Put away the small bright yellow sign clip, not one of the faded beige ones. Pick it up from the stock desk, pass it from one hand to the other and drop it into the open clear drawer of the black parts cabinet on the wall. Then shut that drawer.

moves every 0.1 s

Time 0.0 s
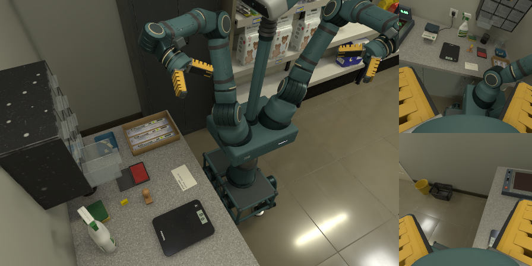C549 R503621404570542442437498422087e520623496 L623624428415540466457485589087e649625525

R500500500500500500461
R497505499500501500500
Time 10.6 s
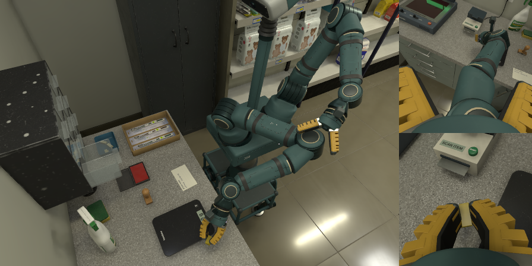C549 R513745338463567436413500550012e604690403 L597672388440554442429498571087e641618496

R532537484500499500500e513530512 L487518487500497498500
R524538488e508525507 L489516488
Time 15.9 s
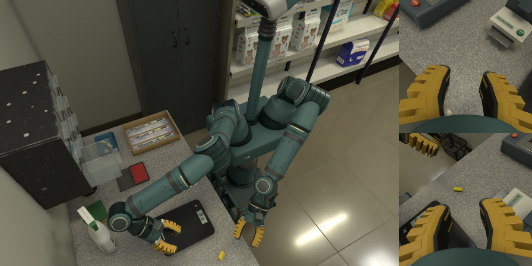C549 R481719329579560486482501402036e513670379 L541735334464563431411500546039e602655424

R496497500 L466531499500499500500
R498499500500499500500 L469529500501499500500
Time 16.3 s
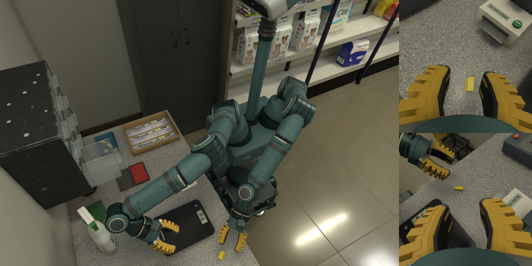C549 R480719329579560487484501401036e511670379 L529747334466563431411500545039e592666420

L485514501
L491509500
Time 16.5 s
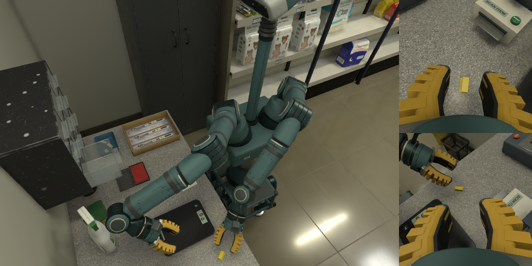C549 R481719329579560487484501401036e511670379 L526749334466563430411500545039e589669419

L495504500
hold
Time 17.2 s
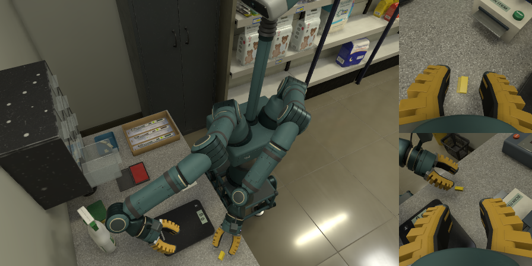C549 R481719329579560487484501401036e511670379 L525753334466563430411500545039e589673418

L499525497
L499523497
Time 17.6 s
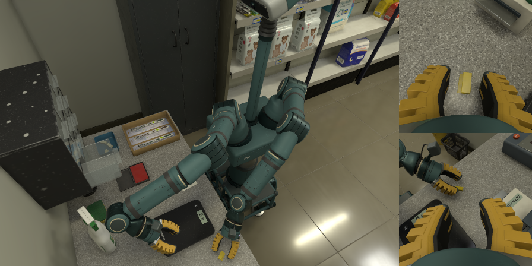C549 R481719329579560487484501401036e511670379 L525763332465563430411500545039e589681415

L500511500
L500508500
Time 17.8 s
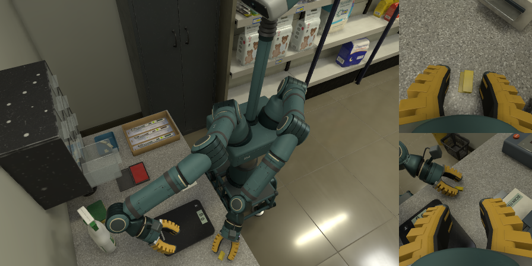C549 R481719329579560487484501401036e511670379 L525765332466563430411500545039e589683414

L500506500
hold
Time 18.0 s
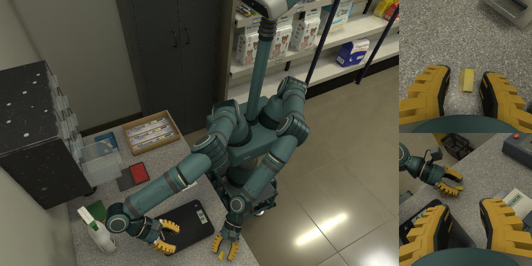C549 R481719329579560487484501401036e511670379 L525766332465563430411500545039e590684414

hold
hold
L500500500500500500469
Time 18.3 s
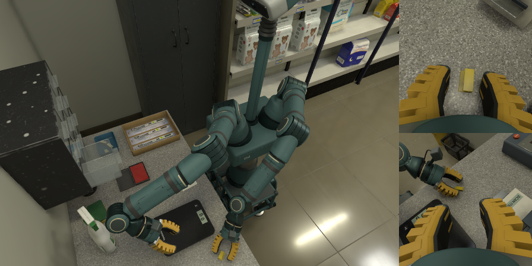C549 R481719329579560487484501401036e511670379 L525766332465563430411500545039e590684414

hold
hold
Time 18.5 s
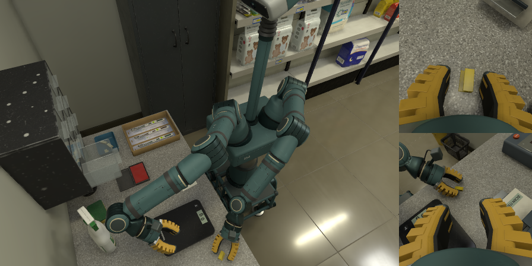C549 R481719329579560487484501401036e511670379 L525766332465563430411500545033e590684414

hold
hold
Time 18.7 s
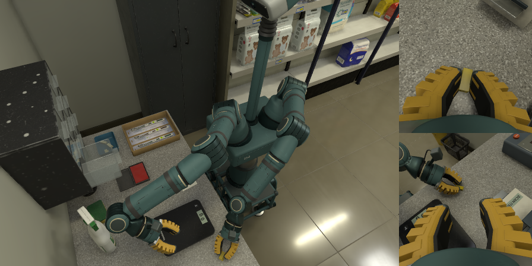C549 R481719329579560487484501401036e511670379 L525766332465563430411500545012e590684414

hold
hold
hold
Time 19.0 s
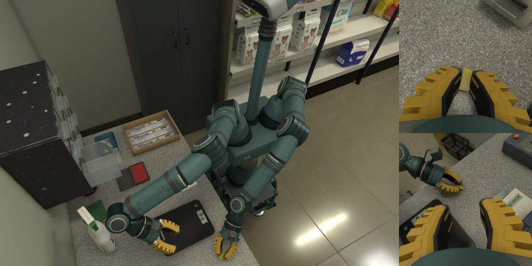C549 R481719329579560487484501401036e511670379 L525766332465563430411500545012e590684414

R502496498500500500504 L500492500
R505492497e500490504 L500484501500501500500
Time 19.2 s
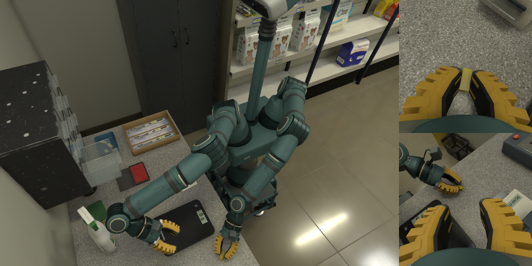C549 R481718328579560487484501401036e511670379 L525764332465563430411500545012e590683414

R509487499500501500500e502482508 L500477502500505501500
R511484503e504476511 L500475504500509501500
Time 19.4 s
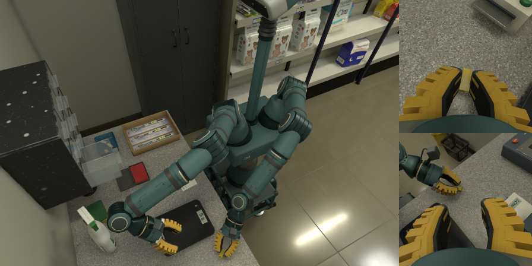C549 R483715328579560487483501401042e512666381 L525759333462563432413500549012e591680415

R513486509500501500500e506472514 L500475505500514500500
R513488516499501500500e506468517 L499476506499517500500
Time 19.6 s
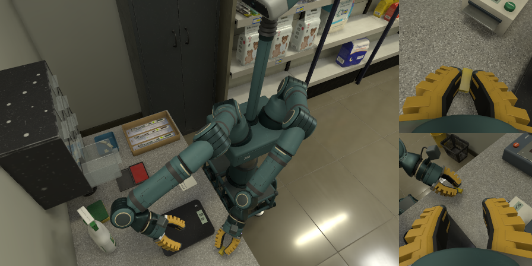C549 R486713330579560486482500402042e513660383 L525754334455563436418500558012e594676415

R511492522e505468520 L501478507499519501500
R510495524500501500500e502470522 L501479509499520501500
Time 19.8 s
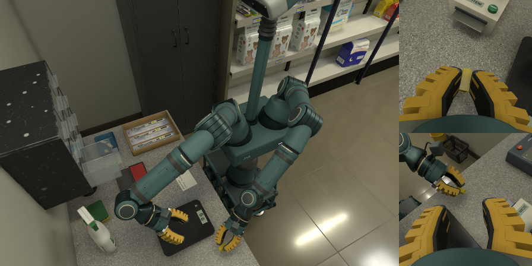C549 R488711335579560485482500402042e514653388 L525749336446562443427500569012e598673415

R509498525501501501500e500473522 L500480509499520501500
R507500525500501501500e501477520 L499482509500519501500
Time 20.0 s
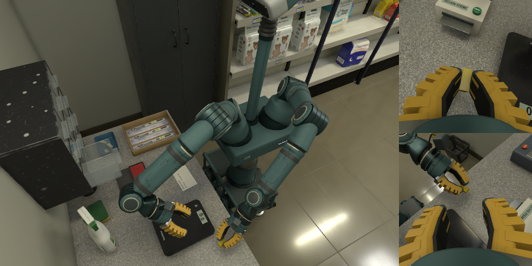C549 R490711341578560484480500402042e514648392 L525745338438561450437500578012e602671415

R506500526500501500500 L500484510500519501500
R506501526500501500500 L500484511500519501500
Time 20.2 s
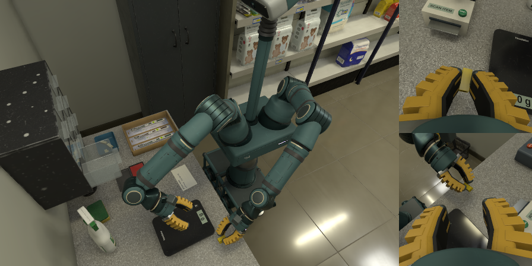C549 R492711346578560483480500402042e514643396 L525742340432561459449500586012e605670415

R507502526500501500500 L500485512500519501500
R507503525501501500500 L499485512500519501500
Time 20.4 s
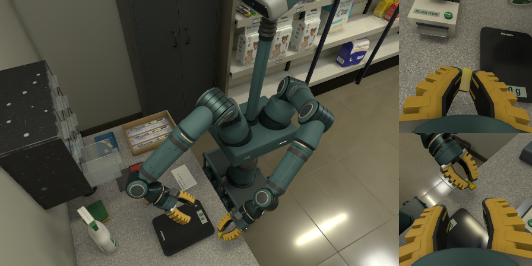C549 R493712352578560483479500402042e515640400 L525739343426560469461500592012e607669416

R508504524501502500500 L500486512500519502500
R510506524 L500486513500520502500
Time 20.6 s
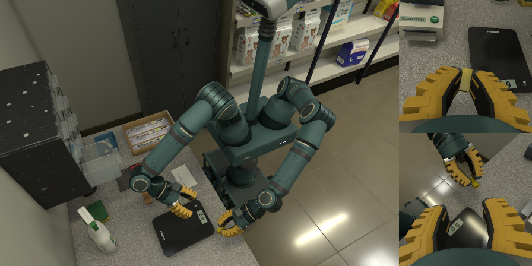C549 R494712356578560482477500403042e515637403 L524736344423559477471500596012e608669415

R512507522500501500500e504488513 L501487515500519501500
R513508520e505490512 L499487516500519501500
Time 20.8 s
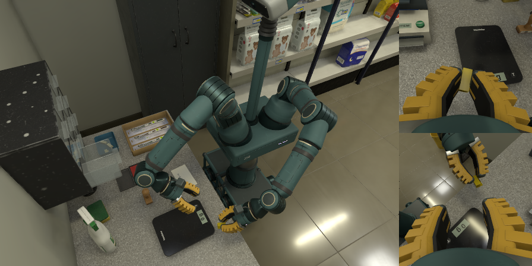C549 R498714361578560481476500403042e516634406 L525733349420559490488500599012e609669415

R516510517500501500500e504491511 L500487516500519501500
R518512514e504493509 L501488517500519501500
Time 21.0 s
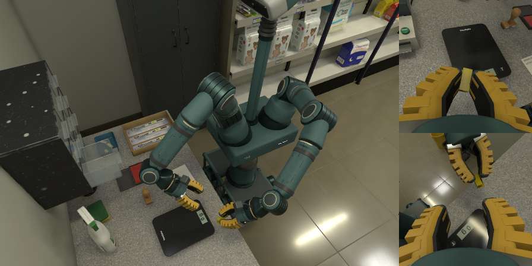C549 R501716365578560480475500403042e517632409 L525730352419558502502500600012e609669415

R517512509500501501500 L500488517500517501500
R515512505 L500490517500515501500
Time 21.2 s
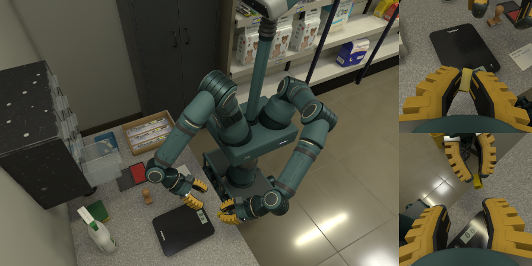C549 R505719366577560480475499403042e517631410 L525728356419558511514500599012e609669415

R513510501 L499490516500512501500
R512508500 L500491514501510501500
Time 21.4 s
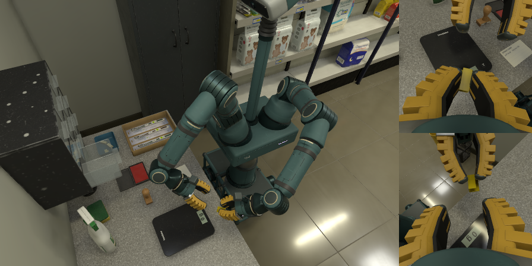C549 R507721367577560480475500403042e518631410 L525726359420557518522500598012e609669415

R509506499 L500493513501506500500
R506505499 L500495512
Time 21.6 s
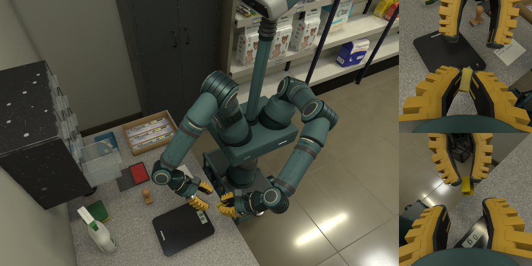C549 R509722366577560480475500403042e519631409 L525725361420557521525500597012e610668416

L499496508
hold
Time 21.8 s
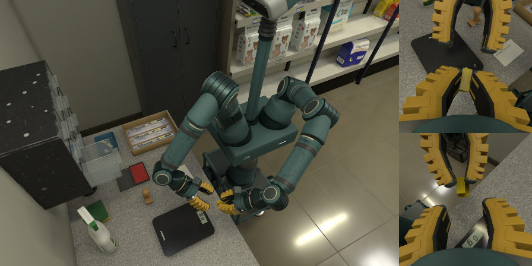C549 R510723366577560480475500403042e519631409 L525724363421557521525500597012e610666417

L500500500
hold
R501500500
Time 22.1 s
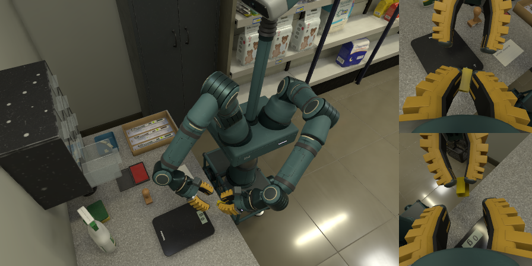C549 R510723366577560480475500403042e519631409 L525724363421557521525500597012e610666417

R506503499
R511507497
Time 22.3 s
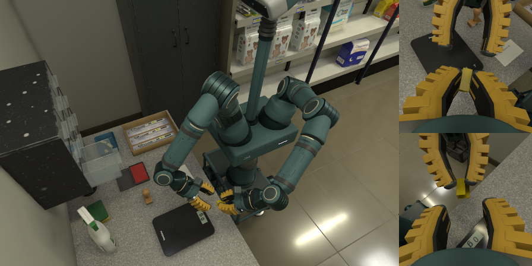C549 R511724366577560480475500403042e520631409 L525724363421557521525500597012e610666417

R513509496
R514510496501500500500
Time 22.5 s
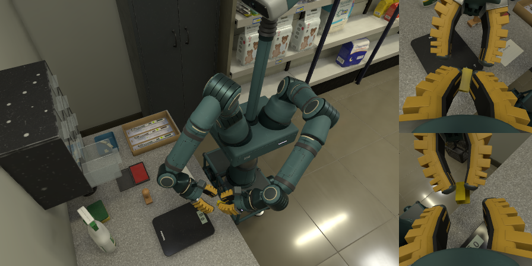C549 R514726365577560480475500403042e521632408 L525724363421557521525500597012e610666417

R512509497
R510508498
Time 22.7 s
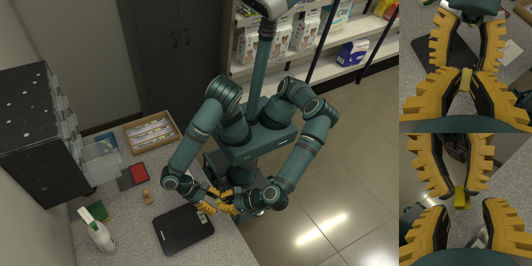C549 R517727364577561480475500403042e522633406 L525724363421557521525500597012e610666417

R508506499
R506504499
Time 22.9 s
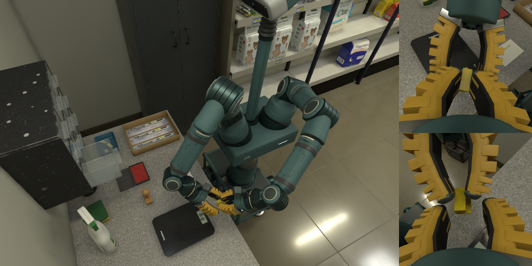C549 R518729364577560480475501403042e523633406 L525724363421557521525500597012e610666417

R503502499
hold
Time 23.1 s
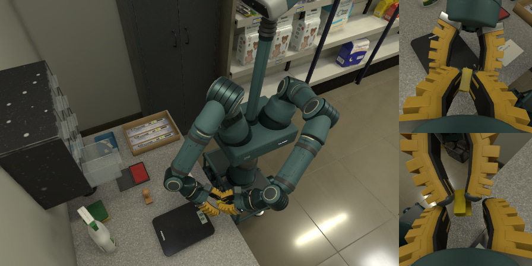C549 R519729364577560480475501403042e523633405 L525724363421557521525500597012e610666417

hold
R500500500500500500470
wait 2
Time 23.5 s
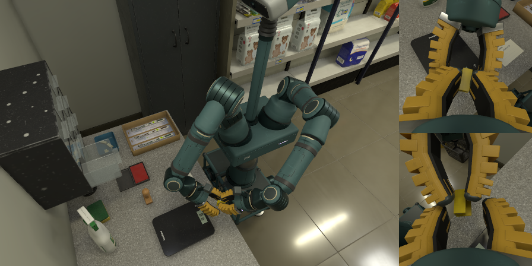C549 R519729364577560480475500403041e523633405 L525724363421557521525500597012e610666417

hold
hold
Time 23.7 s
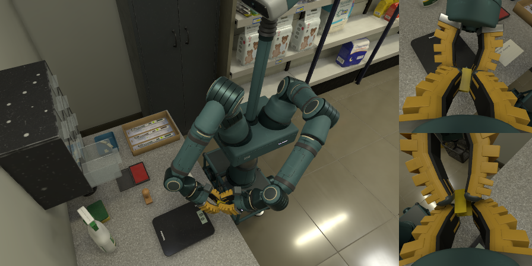C549 R519729364577560480475501403018e523633405 L525724363421557521525500597012e610666417

hold
hold
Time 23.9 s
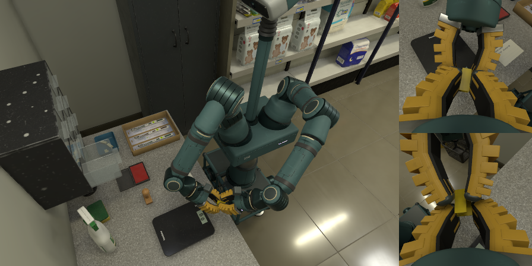C549 R519729364577560480475501403017e523633405 L525724363421557521525500597012e610666417

R500500500500500500495
hold
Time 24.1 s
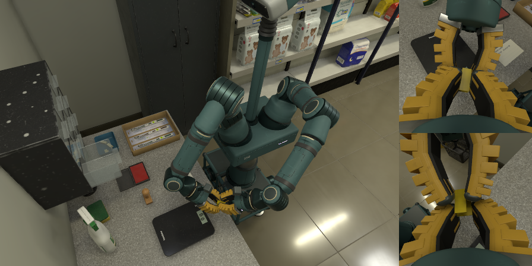C549 R519729364577560480475501403017e523633405 L525724363421557521525500597012e610666417

hold
L500500500500500500540
L500500500500500500540
L500500500500500500540
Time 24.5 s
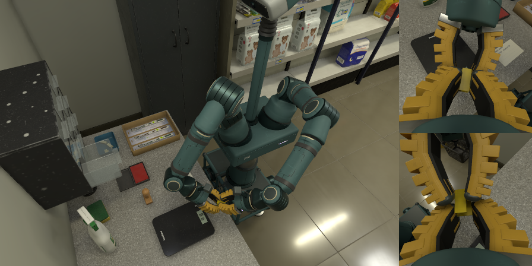C549 R519729364577560480475501403017e523633405 L525724363421557521525500597017e610666417

L500500500500500500540
L500500500500500500540
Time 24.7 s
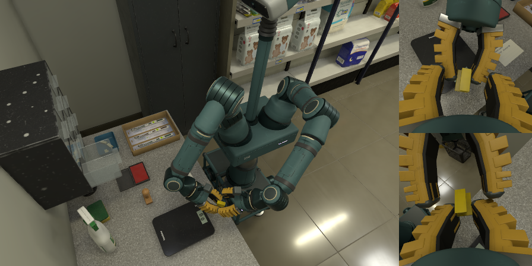C549 R519729364577560480475501403017e523633405 L525724363421557521525500597052e610666417

L500500500500500500535
hold
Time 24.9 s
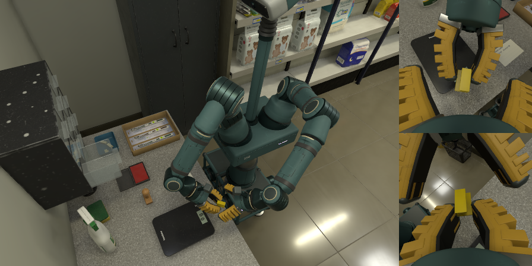C549 R519729364577560480475501403017e523633405 L525724363421557521525500597080e610666417

hold
R496497500 L503498499
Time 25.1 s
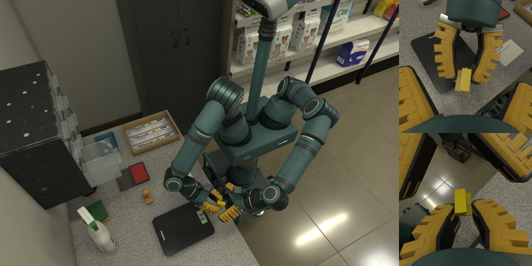C549 R519729364577560480475501403017e523633405 L525724363421557521525500597087e610666417

R490491502e498497503 L508495498
R482484503500502500500 L514491497
